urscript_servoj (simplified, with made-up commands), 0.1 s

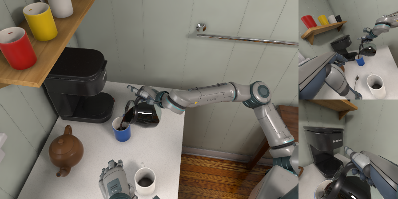R joints 121 29 81 87 40 84 -93, 681 -35 1101, 48 39 -79, 78 -61 17, 0, tips 65 96 80, 21 34 70, 5 28 58, -11 25 51, -26 28 52. L joints 143 78 82 103 92 89 168, 469 253 1173, 13 -36 -93, -89 36 -26, 93, tips 15 10 122, 21 -103 119, 4 -105 123, -13 -106 119, -28 -102 98. Torso joints 677. Camera 239 427 1870, 41 -51 -76, -78 -62 0
right: servoj([2.1119, 0.5048, 1.4214, 1.5146, 0.6971, 1.4665, -1.6274])
right: rq_move(255)
right: set_thumb([0.065, 0.096, 0.080])
right: set_index([0.021, 0.034, 0.070])
right: set_middle([0.005, 0.028, 0.058])
right: set_ring([-0.011, 0.025, 0.051])
right: set_little([-0.026, 0.028, 0.052])
left: servoj([2.4877, 1.3641, 1.4314, 1.7910, 1.6116, 1.5560, 2.9380])
left: rq_move(0)
left: set_thumb([0.015, 0.010, 0.122])
left: set_index([0.021, -0.103, 0.119])
left: set_middle([0.004, -0.105, 0.123])
left: set_ring([-0.013, -0.106, 0.119])
left: set_little([-0.028, -0.102, 0.098])
set_torso([0.677])

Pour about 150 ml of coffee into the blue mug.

right: servoj([2.1213, 0.4939, 1.4214, 1.4984, 0.7129, 1.4803, -1.6524])
right: set_thumb([0.064, 0.096, 0.080])
right: set_index([0.022, 0.034, 0.064])
right: set_middle([0.005, 0.029, 0.055])
right: set_ring([-0.011, 0.027, 0.047])
right: set_little([-0.026, 0.029, 0.050])
left: servoj([2.4897, 1.3677, 1.4326, 1.7947, 1.6109, 1.5579, 2.9383])
